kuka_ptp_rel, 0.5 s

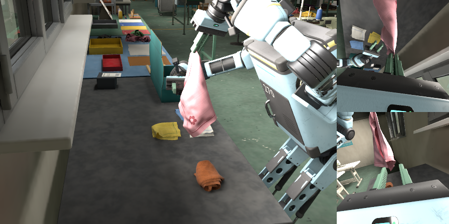R joints 88 34 -63 106 123 -20 -53, 523 44 271, 18 98 4, 98 -18 0, 34. L joints 152 45 -82 93 113 -90 162, 509 187 463, 35 -35 -87, 92 32 25, 2. Torso joints 398. Base. Camera 792 1245 710, -17 -90 -40, -98 18 2

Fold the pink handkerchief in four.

R: PTP_REL {A1 2.83, A2 -6.39, A3 1.12, A4 -4.11, A5 2.71, A6 -1.95, A7 -1.35}
L: PTP_REL {A1 0.12, A2 -0.14, A3 0.04, A4 -0.11, A5 0.02, A6 -0.07, A7 0.07}
L: GRIP(0.0)
